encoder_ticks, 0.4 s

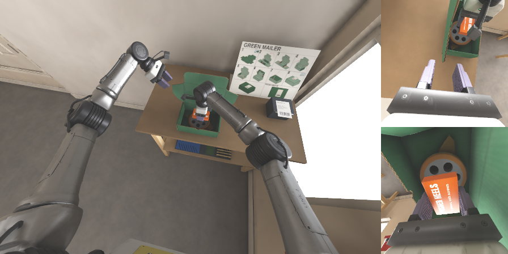R joints 67 1 -71 58 61 -91 -37, 609 32 101, 0 1 -100, 100 -1 0, 54. L joints 70 28 -53 50 96 -88 -75, 689 231 217, 0 -63 -78, -100 1 0, 40. Torso joints 382. Base. Head 12 63. Camera 222 13 691, 45 9 -89, 20 -98 0
2806,2058,1235,2703,2740,1009,1626,54,2844,2369,1450,2617,3144,1044,1199,40,382,0,0,2048,2179,2764

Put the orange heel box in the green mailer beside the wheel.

2778,2033,1199,2629,2732,1080,1598,70,2844,2370,1450,2618,3144,1044,1200,40,382,0,0,2048,2179,2763
